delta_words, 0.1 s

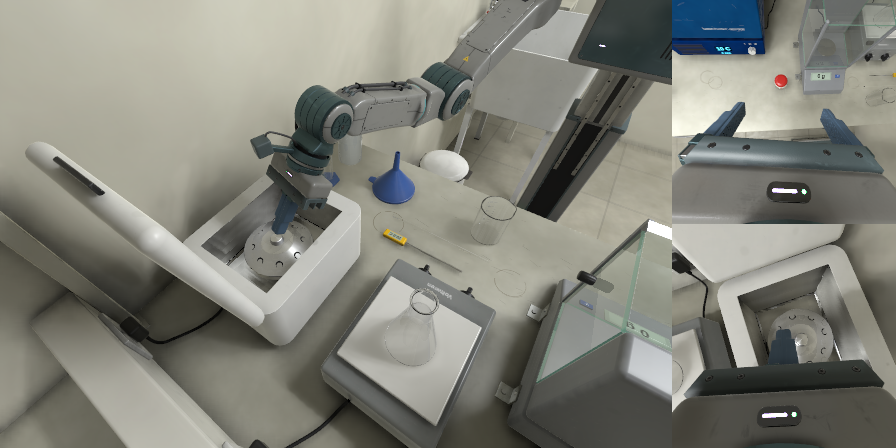R -121 457 368, -43 83 -35, -63 0 77, 0. L 794 250 263, -41 81 -42, -73 -2 69, 110. Camera 649, -4 78 63, 100 5 0

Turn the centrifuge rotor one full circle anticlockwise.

R down 20 near 1 L down 20
